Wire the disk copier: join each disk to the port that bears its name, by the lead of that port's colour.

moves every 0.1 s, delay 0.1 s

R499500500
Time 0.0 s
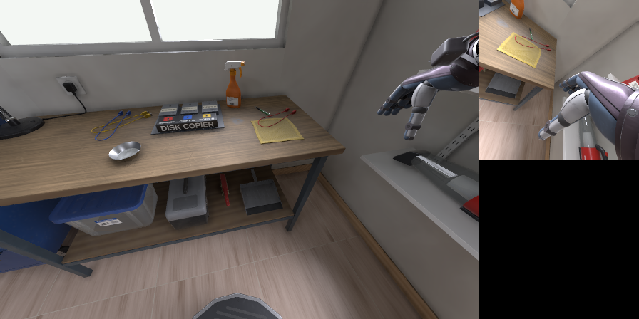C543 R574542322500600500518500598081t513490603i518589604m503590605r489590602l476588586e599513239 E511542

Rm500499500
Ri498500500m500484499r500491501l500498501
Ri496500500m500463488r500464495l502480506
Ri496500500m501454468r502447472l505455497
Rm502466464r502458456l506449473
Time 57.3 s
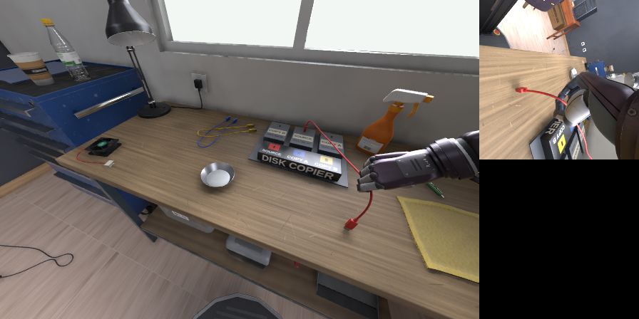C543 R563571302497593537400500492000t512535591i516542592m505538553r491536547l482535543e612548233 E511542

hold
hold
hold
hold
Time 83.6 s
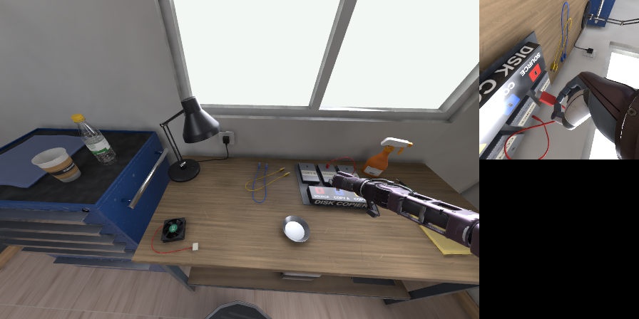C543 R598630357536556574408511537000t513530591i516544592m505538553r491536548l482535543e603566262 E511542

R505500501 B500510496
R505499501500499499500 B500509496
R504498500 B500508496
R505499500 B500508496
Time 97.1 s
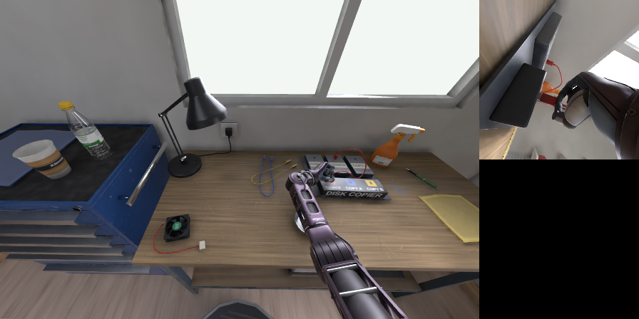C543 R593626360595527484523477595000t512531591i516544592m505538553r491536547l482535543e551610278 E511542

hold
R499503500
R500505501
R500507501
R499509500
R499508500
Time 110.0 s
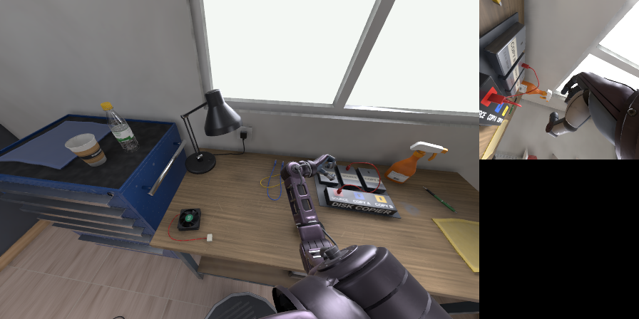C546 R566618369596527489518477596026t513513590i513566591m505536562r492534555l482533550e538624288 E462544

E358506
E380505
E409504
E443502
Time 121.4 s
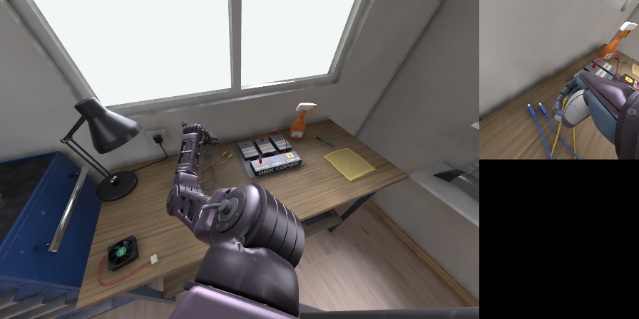C547 R456631400471593523569503572000t515533590i516541591m505537553r491536547l482535543e457606306 E425546

R523493498501478488500i502491495
R514496498501487492500
R505498499t500506497i501495497m500501498r500501498l500501499
Rt500502499i500499499m500501499r500501499l500500499
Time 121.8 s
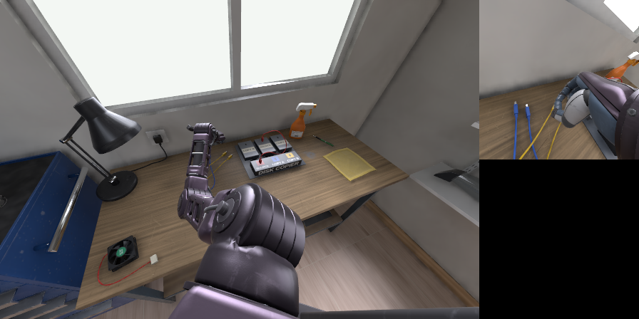C547 R462629400478596519553495584000t515534590i516541591m505538552r491536547l481536543e462609306 E425546

Rm500500502r500499501l501499501
R498497495500504502500t500500499i500501499m500500502e491496496
R494492487501511505500t499491501i499511501m500499505r500498503e476490489
R490497483501519508500t499484501i498521501m500499507r500499504l500499503e472489484
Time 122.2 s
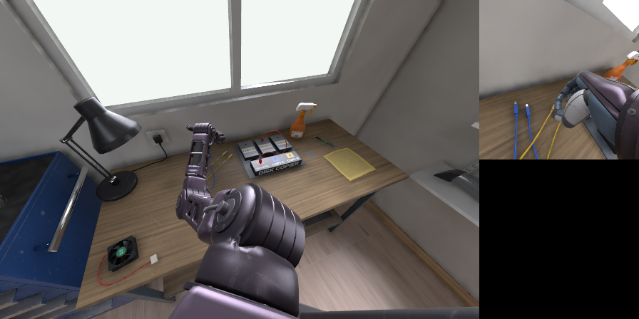C547 R461628398476595521559497581000t514531590i516545591m506538555r491535548l482535543e458608304 E425546

R491511484501526509500t499482500i497522501m500499504r500499507l501498506
R494523489502529510500t499486499i498514499m500500505l500499505
R497528493503530511500t499493499i499505499e495500492
R498530496504530511500l500500501e500501497
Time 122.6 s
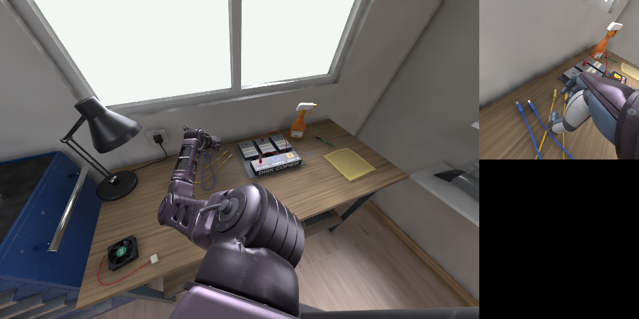C547 R459635394473591533584505554026t513513590i513567592m506537561r491534555l482533549e452606299 E425546

R498531497504529510500r500500501l500500501
R497529499504523508500i500499500
R497526502502514505500t501500500
R499518503501506502500
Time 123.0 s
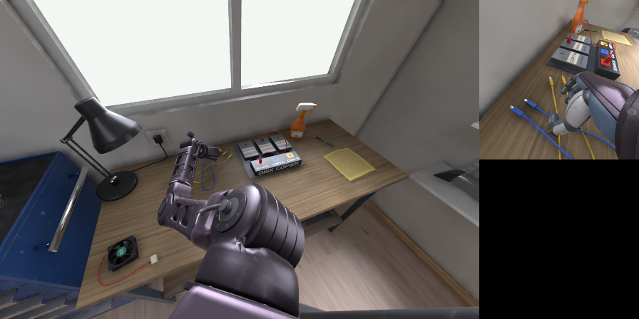C547 R458647394476586545596513526027t513512590i513566592m506537562r491534556l482533550e453606300 E425546

R500509502
hold
hold
hold
hold
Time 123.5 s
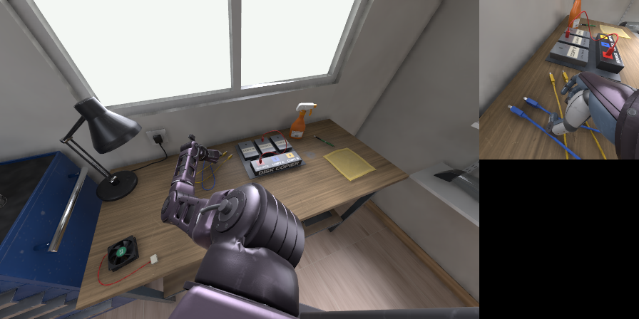C547 R458649395476586545596513525026t514512590i513566592m506537562r491534556l482533550e453606301 E425546

R496505507500502501500t500504500i501494500
R492511514500504501500t500508501i500496500
R489516518500505500500t500503500i501497499m500500499r500500499l501500499
R490518517500505500500t500501500i500496500m500499500r501500500l501500500
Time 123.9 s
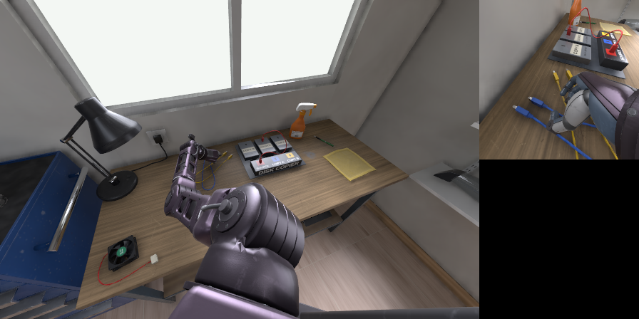C547 R455653400478586546597514521019t513518591i514561591m506537562r491534555l482533550e456603308 E425546

R494517511t501506500i501495500
R498515505500501500500t500502500m500500501
R499509500t500503500i500497500r499500500
R500503499t501502500r499500500
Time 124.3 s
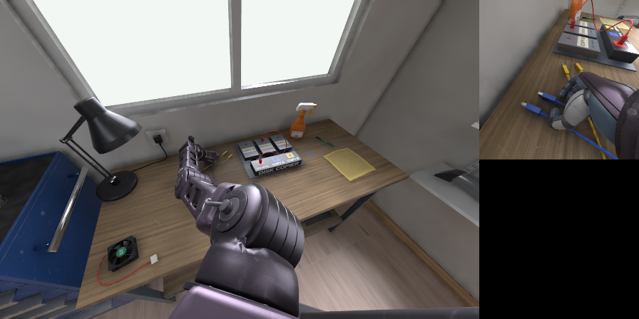C547 R453659403480586547597513518013t514520591i515556591m506537563r492534555l483533550e461600316 E425546

Rt501503500
Rt500502499i500496499m500500499r500500499
Rt500506497i501492497m500500497r500500498l500500498
Rt501509497i502490496r500500497
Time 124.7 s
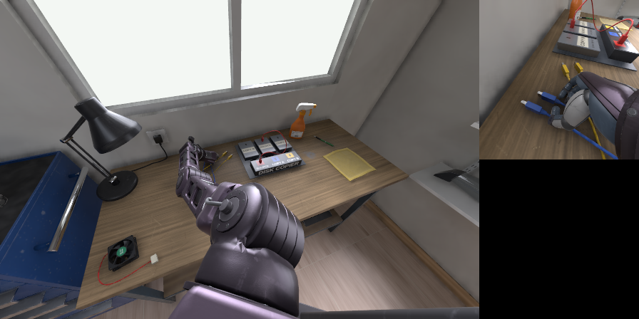C547 R453659403480586547597513518007t514524590i515552590m506537561r492534555l482533549e461600317 E425546

Rt500499501i499504501m500500501r500500501l500500501
hold
hold
Rr500501502
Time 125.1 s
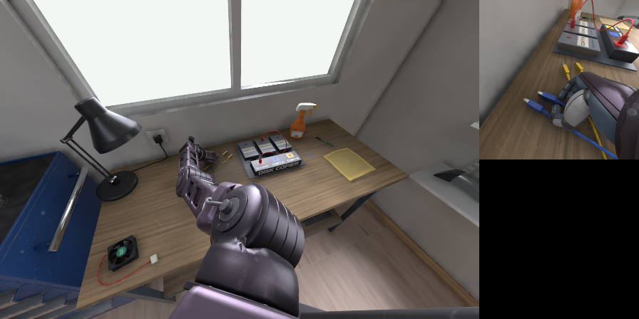C547 R453659403480586546597513518009t515524590i515555591m506537562r492533555l482533550e461599317 E425546

hold
hold
Ri500500501
Rt500505500i500496501
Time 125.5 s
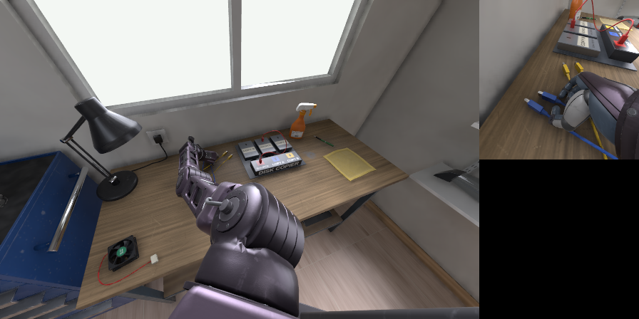C547 R453659403480586547597513518010t514524590i514555591m506537562r492534556l482533550e461599317 E425546

R500502499r500501500
R500503500i500495500r500501500
Ri501495500r499500500
Ri501495500r500500501
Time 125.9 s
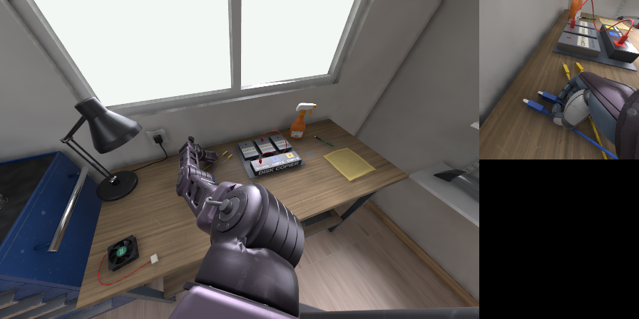C547 R453659404480586547598513518002t514528591i515550592m506537562r492534555l482533550e461599318 E425546

Rt500497500i501495500
Rt500496500i500495500
R500502499i500495500
Ri500495499
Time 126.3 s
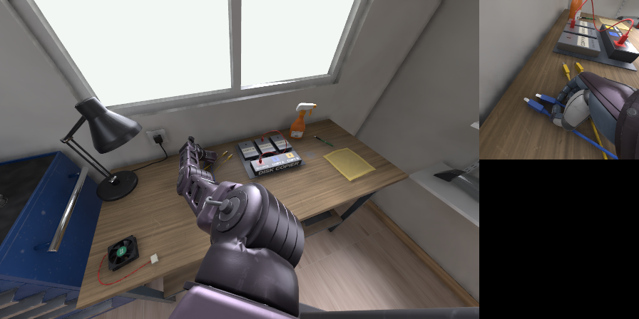C547 R453659404480586546598513518002t514525590i516544592m506537562r492533555l482533550e461599318 E425546

Ri501495498
Rt500503499i500498498r500501500
Rt501506498i501497498m500500498r500501498l500500498
Rt501508497i501495497m500500497r500500497
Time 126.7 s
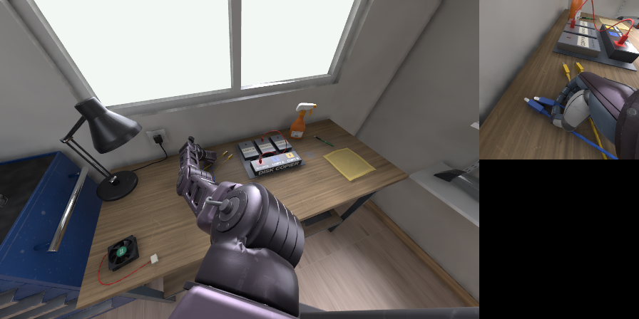C547 R453659403480586546598513518001t514526590i516542591m506537562r492534555l482533550e461599318 E425546

Rl501500498
Rt501508497i501494496m500500497r500500498l501500498
Rr500500498
Rm500500497r500500498l500500498
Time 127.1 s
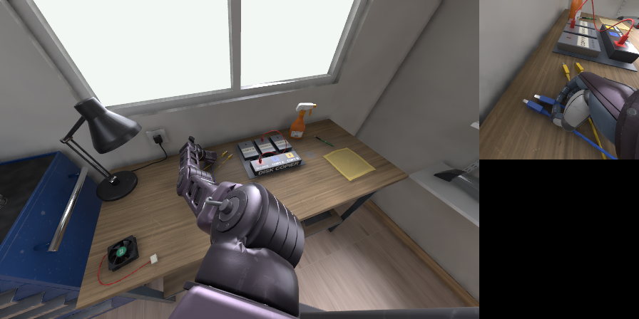C547 R453659403480586546597513518000t515527590i516541591m506537558r492534552l483533547e461599317 E425546

Rr500500498l500500498
hold
Rm500500498r500500498l500500498
hold
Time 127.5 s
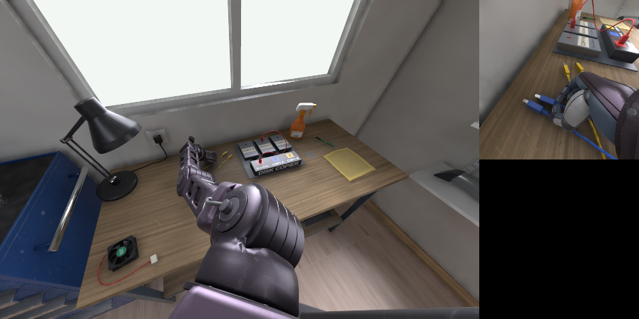C547 R453660404480586546597513518000t515527590i516541591m506537556r492534550l482533545e461599317 E425546

hold
R499488499m500501498r500501498l500501499
R500474499500498500500t501510496i502491495
R504462499499491496500t501512495i502490494
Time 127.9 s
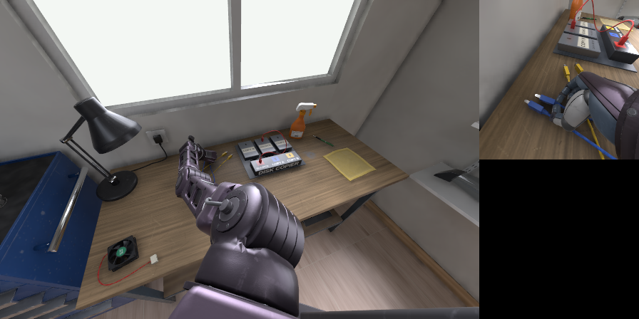C547 R453655403479586546597514519000t515527590i516541591m506538553r492534548l482534544e459600314 E425546

R509459497498484492500r500501499l500501499
R512462497497479490500t501512494i502490493
R514466498497477489500
R514472499497477488500
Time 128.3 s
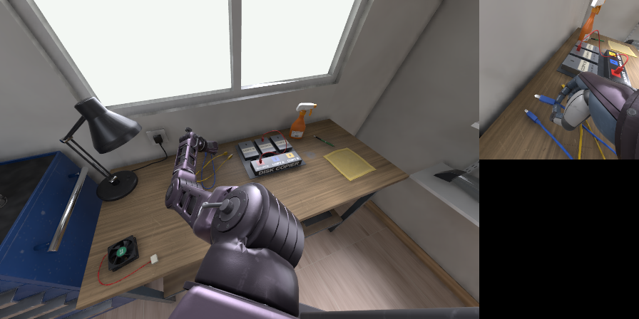C547 R457641403479590537590504543000t514528591i516541591m506538553r492535547l482535543e455602308 E425546

R515475499497477487500e500504495
R516479499498477488500
R518482498498477488500
R520486497498478487500
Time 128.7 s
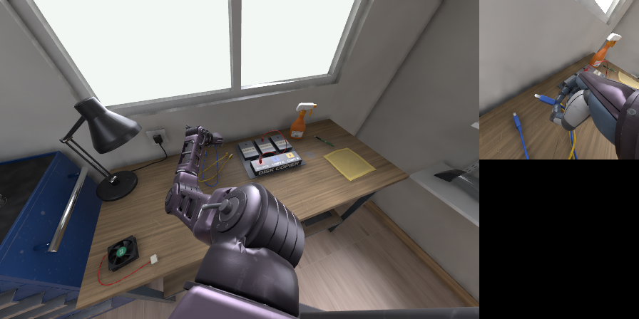C547 R464632402484594528572492569000t514528591i516541591m506538553r492535547l482535543e456605306 E425546

R522489497499478487500
R523492497499478487500
R524495497500478486500
R526497496500478486500
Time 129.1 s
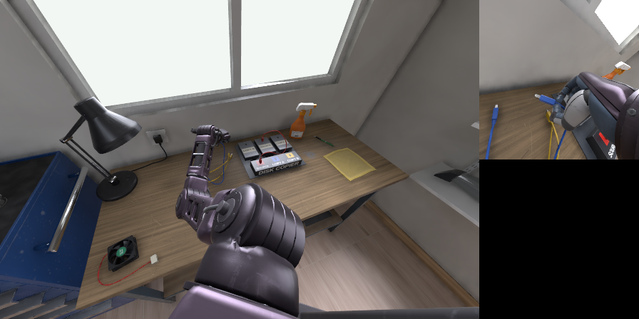C547 R473629401494597524546482587000t514528591i516541591m506538553r492535547l482535543e463611305 E425546

R527499496500478486500
R528500496501478486500
R528500496501478486500
R530499496502480487500
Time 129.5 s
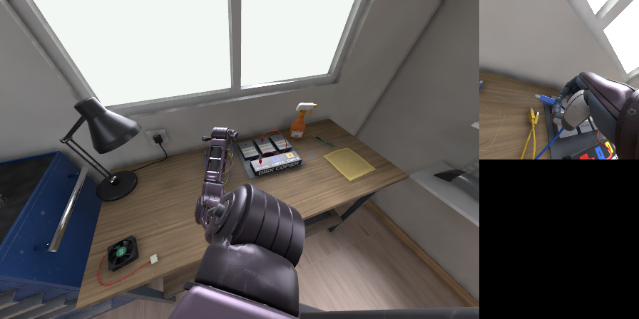C547 R484629400505597525514475596000t514528591i516541591m506538553r492535547l482535543e477618305 E425546

R530499495502482489500
R526500496502486491500
R521499496501490494500
R512500498500495497500
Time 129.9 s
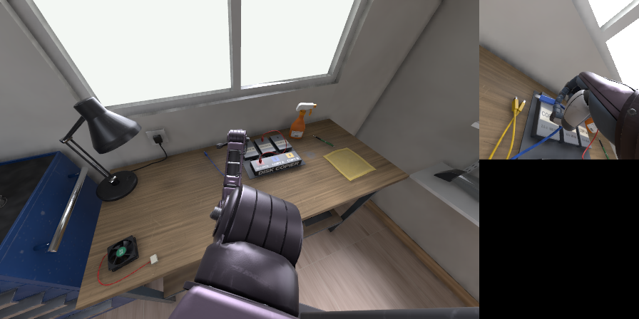C547 R494629399512595529491472596000t514528591i516541591m506538553r492535547l482535543e490622304 E425546

hold
R500500499
hold
hold
hold
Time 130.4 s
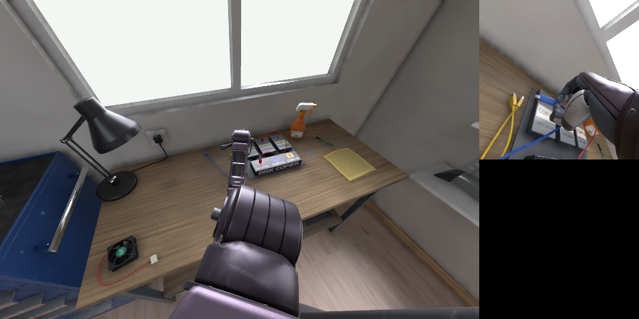C547 R496629399513595529489473596000t514528591i516541591m506538553r492535547l482535543e491622304 E425546

hold
R498500499
hold
hold
hold
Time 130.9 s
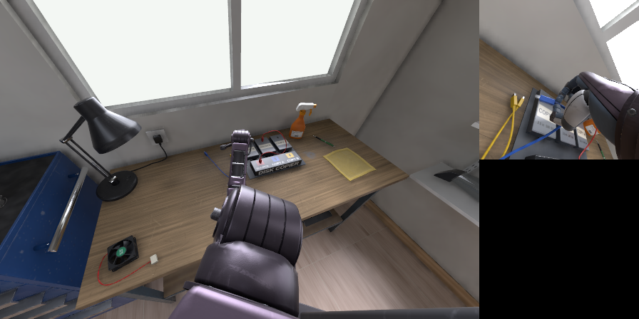C547 R495629399513595529489473596000t514528591i516541591m506538553r492535547l482535543e491622304 E425546

R503498486501496497500
R506497472502492494500
R509496458504487490500
R511496452504483488500
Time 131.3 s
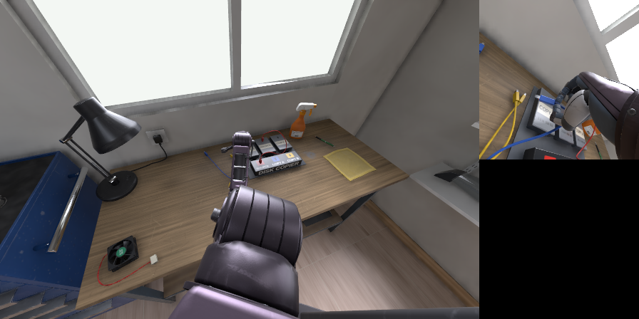C547 R497629392515594531481472594000t514528591i516541591m506538553r492535547l482535543e496626296 E425546

R515496453505480486500
R519497458506479485500
R524499465506480485500
R529500473507480485500
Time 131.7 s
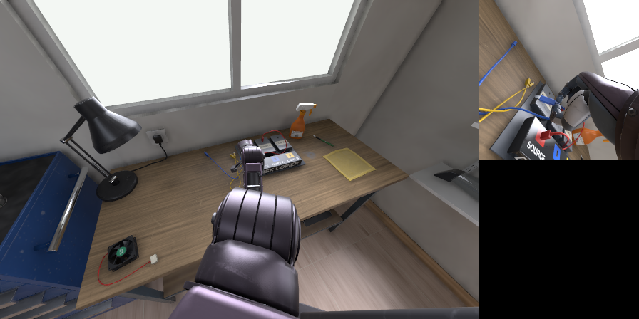C547 R503627376523587544452471583000t514528591i517541591m506538553r492535547l482535543e514630280 E425546

R534500481507480485500
R537500489508480486500
R537501499509480486500
R537502507510481486500
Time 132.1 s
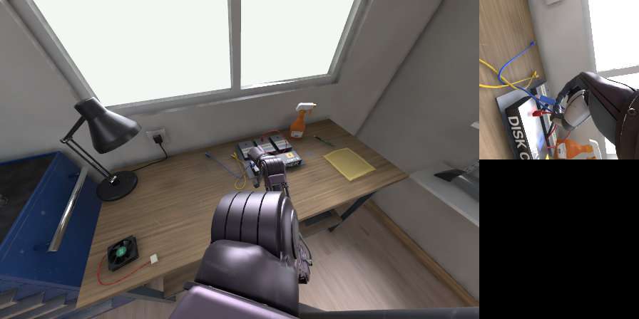C547 R517627370525577559426476563000t514528591i517541591m506538553r492535547l482535543e538622270 E425546

R534503517510481486500e549466503
R530503525511482486500
R526504534512482487500e536464526
R524506539512482487500e525470535
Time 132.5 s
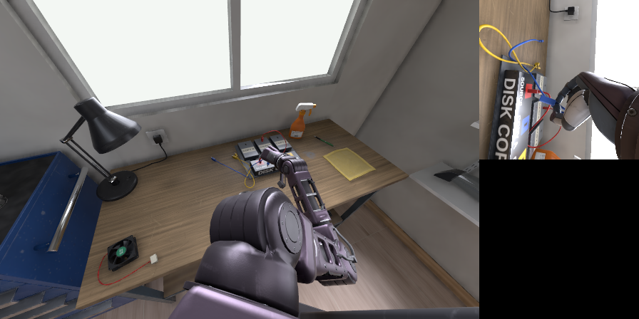C547 R530628379521562575409484539000t514528591i517541591m506538553r492535547l482535543e555608275 E425546

R522510540510485488500e506486538
R518514536509488491500e489502536
R509517522506493495500
R502517508504497497500
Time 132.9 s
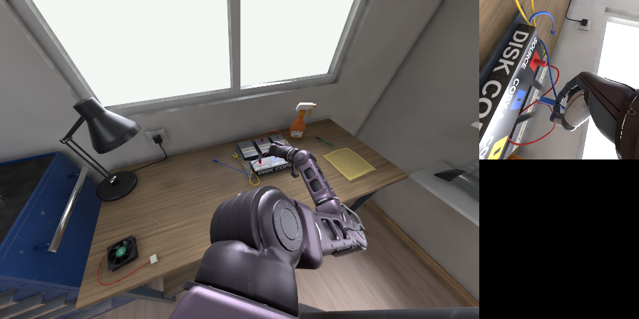C547 R538632394513550586402493519000t514528591i517541591m506538553r492535547l482535543e554606287 E425546

R499511500
R499505498
hold
hold
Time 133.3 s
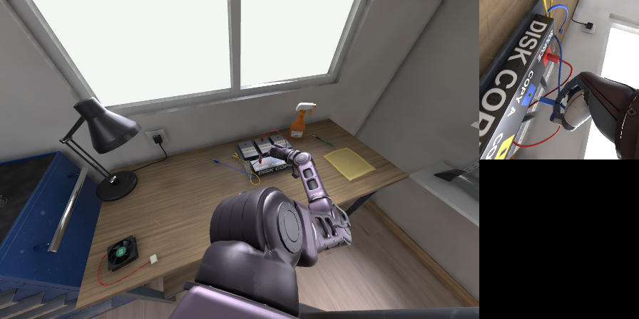C547 R539636395513547587402494518000t514528591i517541591m506538553r492535547l482535543e552608288 E425546

hold
hold
hold
hold
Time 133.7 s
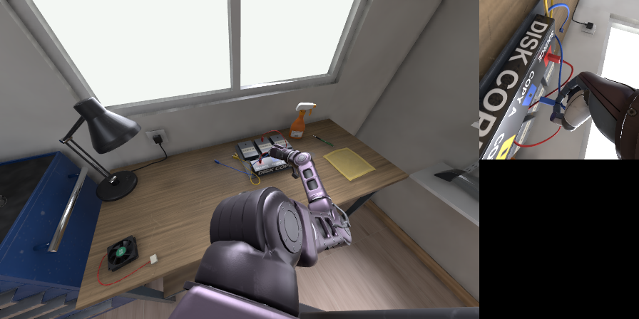C547 R538636395513547587402494518000t514528591i517541591m506538553r492535547l482535543e552608288 E425546

hold
hold
hold
hold
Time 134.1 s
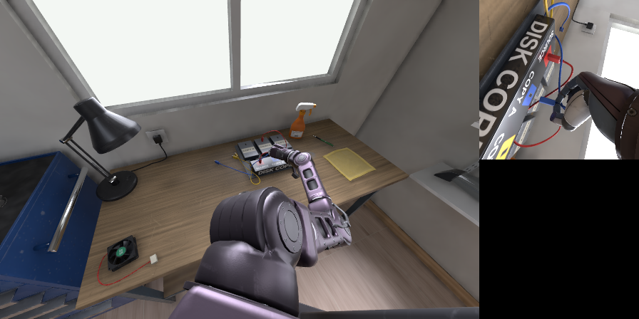C547 R538636395513547587402494518000t514528591i517541591m506538553r492535547l482535543e552608288 E425546

hold
R499500500501499503500
R500500500504499507500
R500501500506499509500
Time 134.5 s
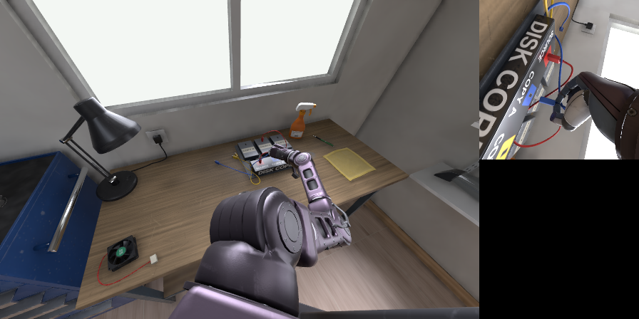C547 R539636395511547588402492517000t514528591i517541591m506538553r492535547l482535543e550610288 E425546

R501502500507499509500
R501502500506499508500
R500502500504500506500
R500503500
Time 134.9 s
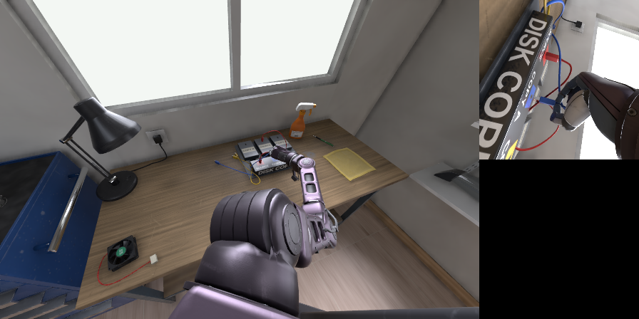C547 R539637395505541591403478515000t514528591i517541591m506538553r492535547l482535543e545614289 E425546

R499504500
R499504500500500500500
R499504499
R499503499
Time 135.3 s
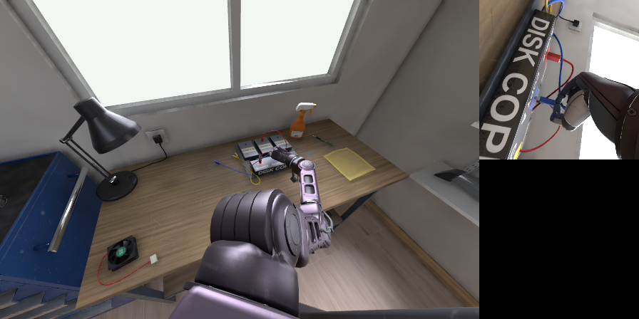C547 R539639396504540592404477515000t513528590i517541591m506538553r492535547l482535543e543615290 E425546

R499503499
hold
hold
hold
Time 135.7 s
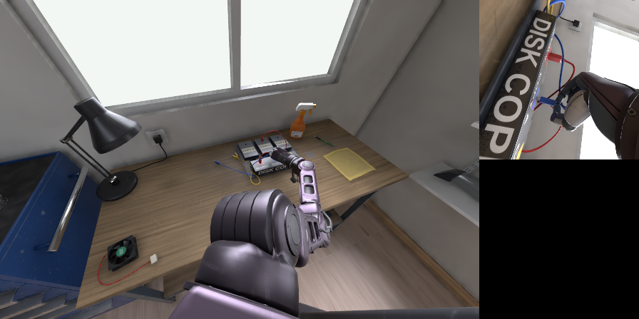C547 R539639396504540592404476515000t513528590i517541591m506538553r492535547l482535543e543615290 E425546

R498504499
R498506498
R498508498
R499510498
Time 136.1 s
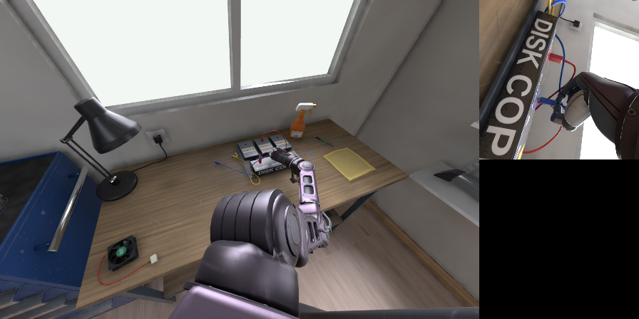C547 R539640396504539592404477514000t513528590i517541591m506538553r492535547l482535543e543615291 E425546

R499509498
hold
hold
hold
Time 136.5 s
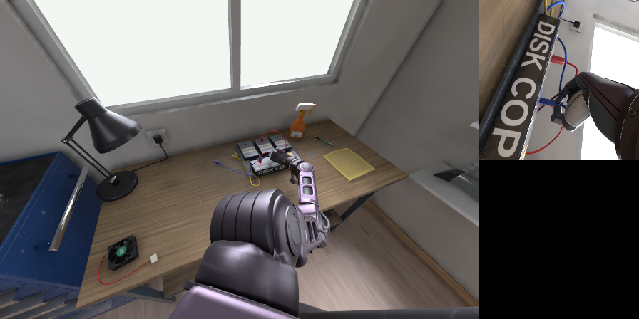C547 R539641396504539592404476514000t513528590i517541591m506538553r492535547l482535543e542615291 E425546

hold
R499508500
R499511500
R499514499
R499516500
